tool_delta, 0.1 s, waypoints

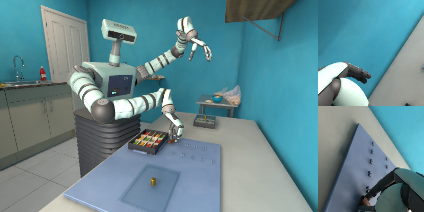R 71 305 634, -18 97 -16, 66 0 -75, 4, tips 13 27 105, 13 51 105, 6 37 61. L 210 -49 847, 0 100 0, -82 0 57, 81, tips 13 10 103, 18 -89 104, 3 -90 105. Camera 329, 0 24 97, 100 -2 0

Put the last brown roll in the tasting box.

R498500495500502498496t501507498i501494498m500500496 L501500500500500500500
